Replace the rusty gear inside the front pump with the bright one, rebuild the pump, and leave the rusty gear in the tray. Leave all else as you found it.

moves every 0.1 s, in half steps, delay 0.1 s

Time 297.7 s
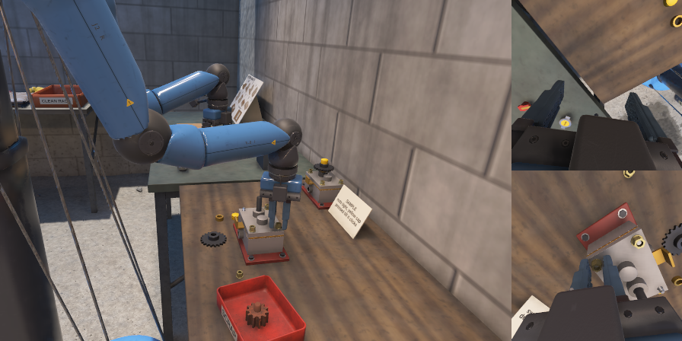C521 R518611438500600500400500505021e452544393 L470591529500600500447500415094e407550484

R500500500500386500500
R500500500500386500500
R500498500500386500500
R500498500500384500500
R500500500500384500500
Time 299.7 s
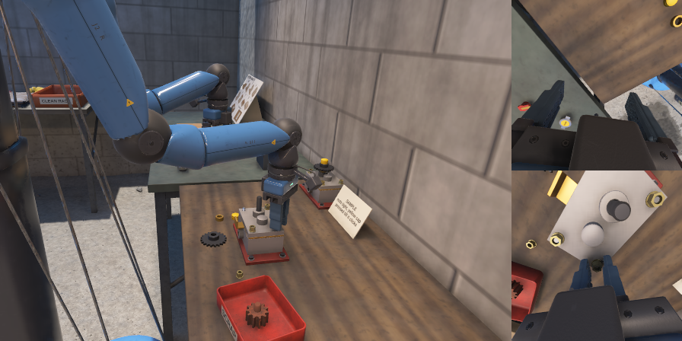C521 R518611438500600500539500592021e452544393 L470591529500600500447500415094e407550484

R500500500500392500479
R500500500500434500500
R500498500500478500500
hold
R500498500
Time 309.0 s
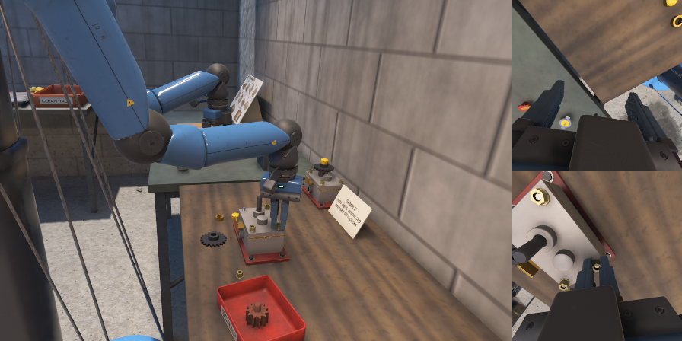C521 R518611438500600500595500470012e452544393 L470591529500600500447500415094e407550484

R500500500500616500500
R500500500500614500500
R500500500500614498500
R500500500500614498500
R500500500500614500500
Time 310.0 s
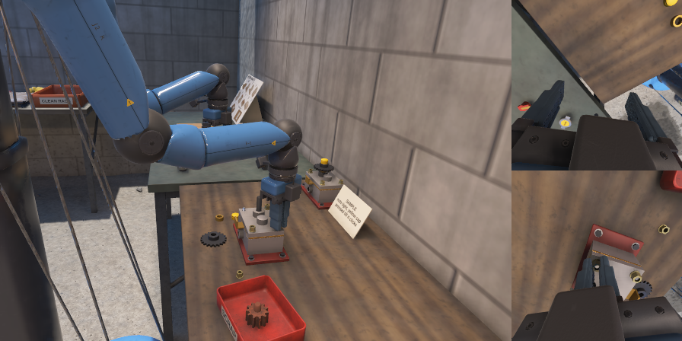C521 R518612438500600500421500439012e452544393 L470591529500600500447500415094e407550484

R500500500500616500500
R500500500500606500510
R500500500500566500509
R500500500500524500500
hold
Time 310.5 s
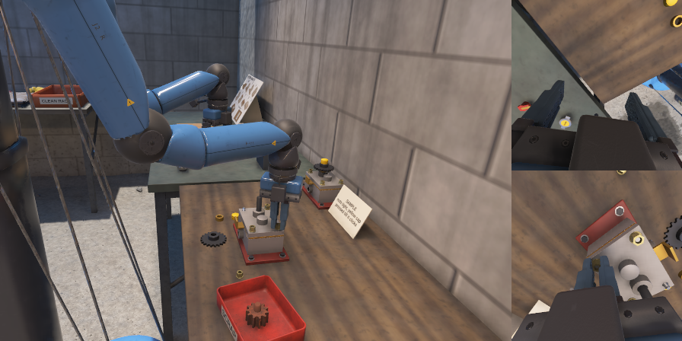C521 R518612438500600500404500528012e452544393 L470591529500600500447500415094e407550484

hold
hold
hold
hold
R498500500500452498500
R498500500500404500500
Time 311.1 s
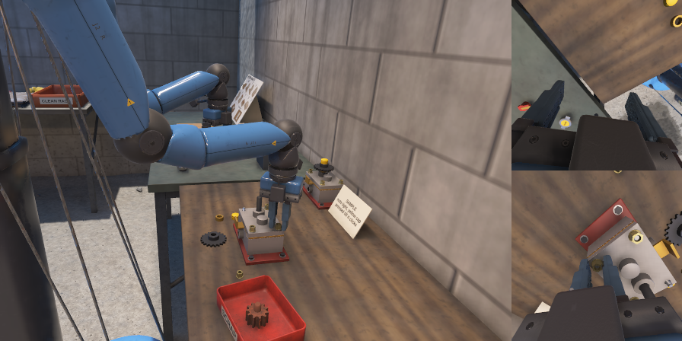C521 R518612438500600500403500525021e452544393 L470591529500600500447500415094e407550484

R498500500500386500500
R500498500500384500500
R500500500500386500500
R500500500500386500500
R500500500500386500500
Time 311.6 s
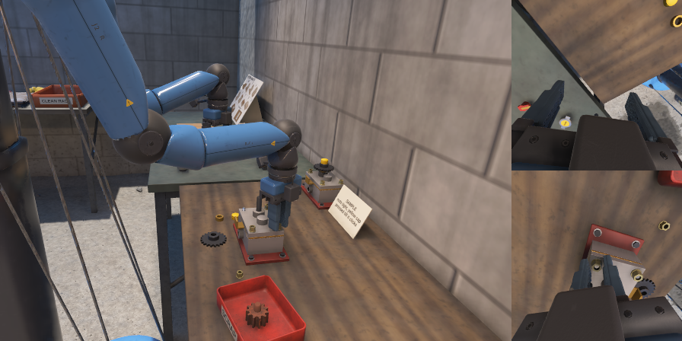C521 R518612438500600500432500427021e452544393 L470591529500600500447500415094e407550484

R500500500500384500500
R500498500500384500500
R500498498500386500500
R500500500498386500500
R500500500498386500500
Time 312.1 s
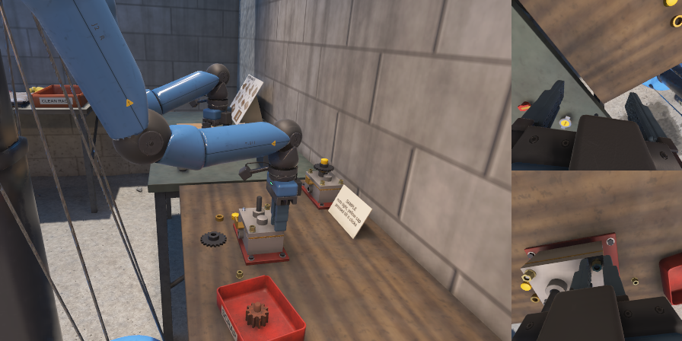C521 R518612437500600500533500406021e452544393 L470591529500600500447500415094e407550484

R500500500500384500500
R500500500500384500500
R498500500500386500500
R498498500500386500500
R500498500500384500500
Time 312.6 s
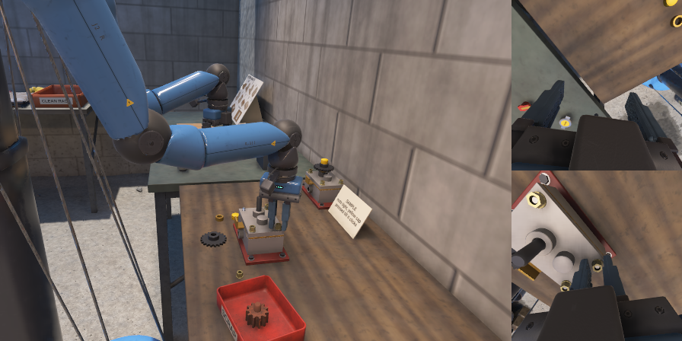C521 R517612438500600500599500486021e452544393 L470591529500600500447500415094e407550484

R500500500500384500500
R500500500500386500500
R500500500500386500500
R500500500500386500500
R500498500500386498500
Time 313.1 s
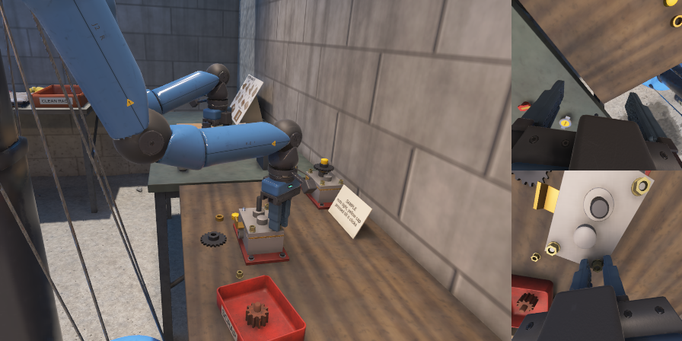C521 R518612438500600500558500582021e452544393 L470591529500600500447500415094e407550484

R500498500500386498500
R498500500500392500479
R500500500500432500500
hold
hold
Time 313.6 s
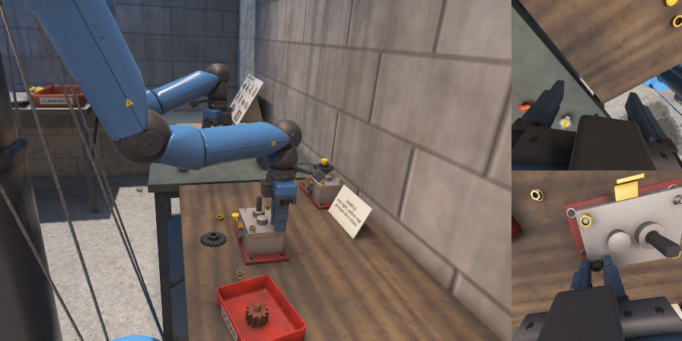C521 R518612438500600500478500598021e452544393 L470591529500600500447500415094e407550484

R500500500500500500500
hold
hold
hold
R498500500500548500500
R498500500500596500500
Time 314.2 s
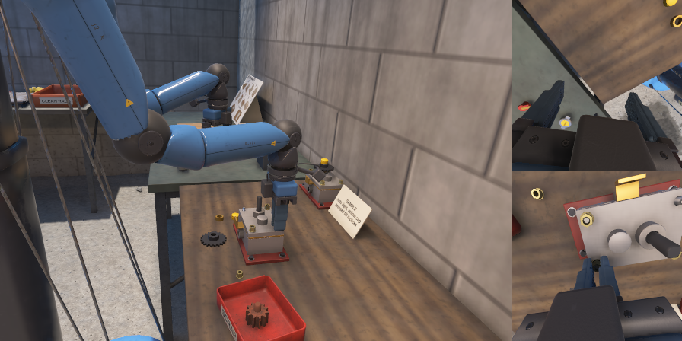C521 R518612438500600500482500598012e452544393 L470591529500600500447500415094e407550484

R498500500500612500500
R498500500500614500500
R500500500500614500500
R498500500500614500500
R498500500502614500500
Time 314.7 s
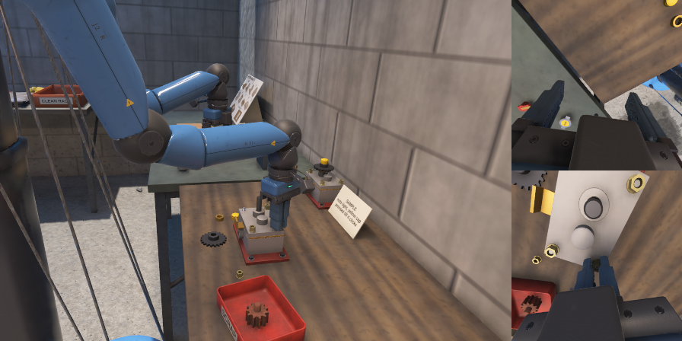C521 R518612438501600500578500563012e452544393 L470591529500600500447500415094e407550484

R498500500502614500500
R498500500500614500500
R498500500500614500500
R498500500502614500500
R498500500502614500500
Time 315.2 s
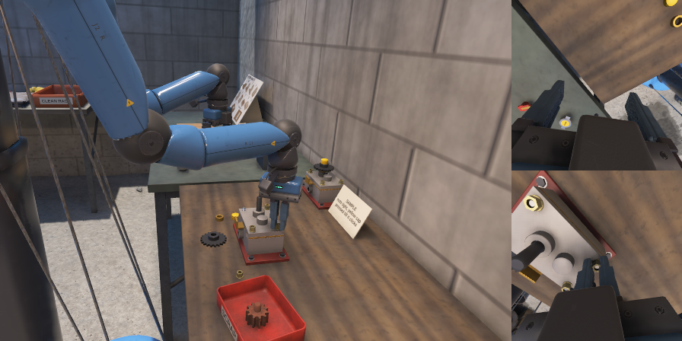C521 R518612438501600500592499461012e452544393 L470591529500600500447500415094e407550484

R498500500500614500500
R498500500500614500500
R498500500502614500500
R498500500502614500500
R498500500502614500500
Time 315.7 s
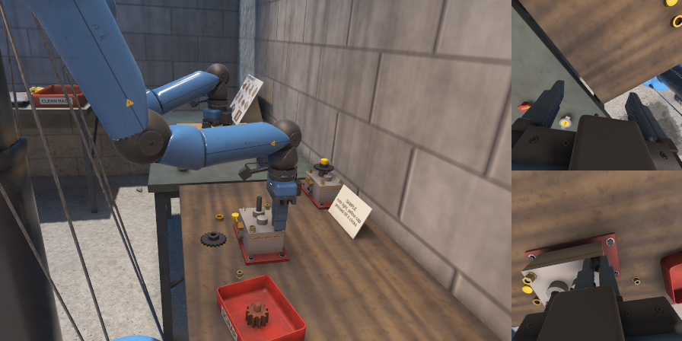C521 R518612438501600500509500400012e452544393 L470591529500600500447500415094e407550484

R498500500502614500500
R498500500502614500500
R498500500502610500500
R498500500500588500500
R498500500500560502500
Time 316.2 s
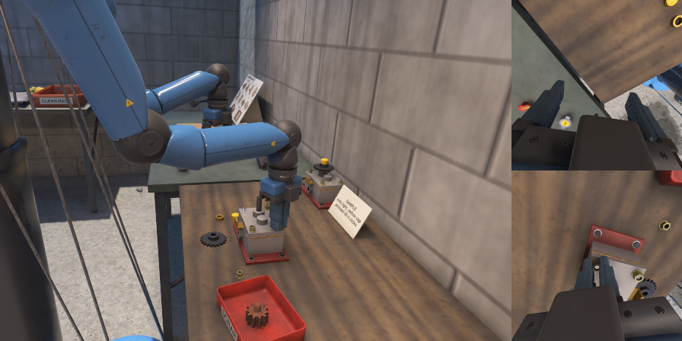C521 R518612438501600500419501442012e452544393 L470591529500600500447500415094e407550484

R498500500500532500500
R500500498500512500500
hold
hold
R499500498500502500511
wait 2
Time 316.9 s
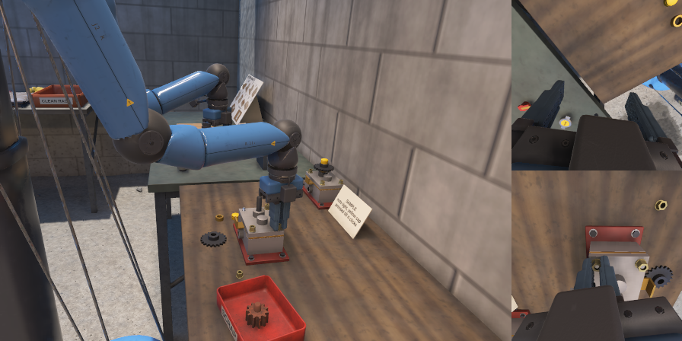C521 R518612438500600500409500459013e452544393 L470591529500600500447500415094e407550484

hold
hold
R502498500
R500488500500492500500
R499472498500478500500
